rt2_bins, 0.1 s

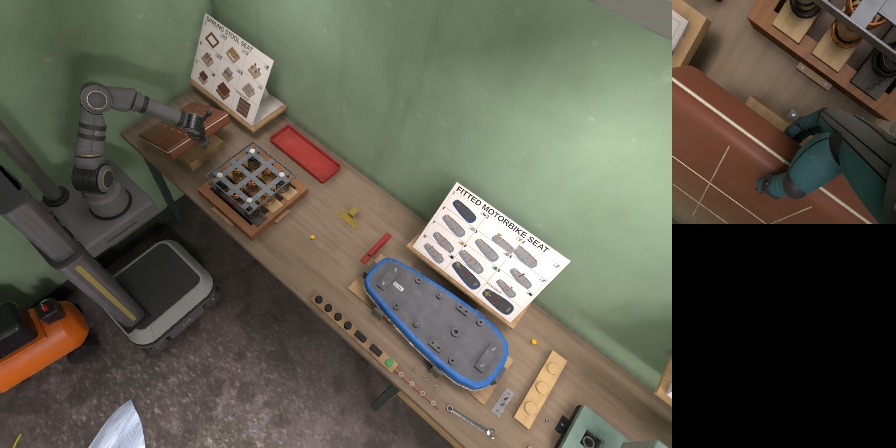R 490 30 149, 25 84 -49, 1 -50 -86, 48, tips 13 10 105, 17 71 105, 4 71 105. Base. Camera -81 -1121 1515, 41 29 -86, 67 -74 7

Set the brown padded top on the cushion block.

0 128 124 120 135 128 129 151 128 128 128 128 128 128 128 128 128 128 128 128
